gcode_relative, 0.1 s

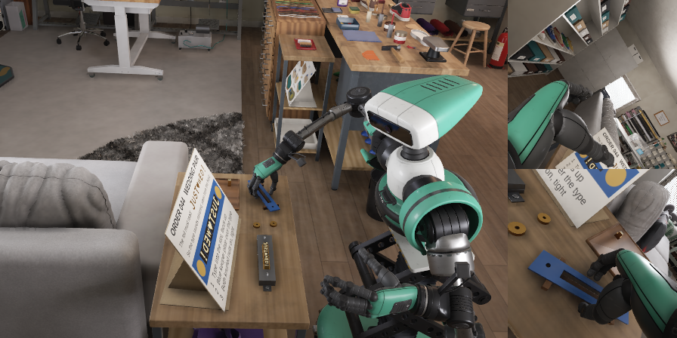R 465 -297 21, 4 2 -100, 95 32 4, 46, tips 15 16 124, 23 77 125, 6 77 125, -10 40 66, -21 39 59. L 401 446 377, 65 -75 11, -76 -65 1, 96, tips 15 12 123, 21 -106 124, 4 -106 125, -13 -107 122, -28 -104 102. Base. Camera 678 1100 1029, -10 -84 -54, -99 9 6

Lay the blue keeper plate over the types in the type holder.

T1 G91 G1 X0.1 Y0.0 Z-0.6 A0.0 B0.0 C0.0 S45.6
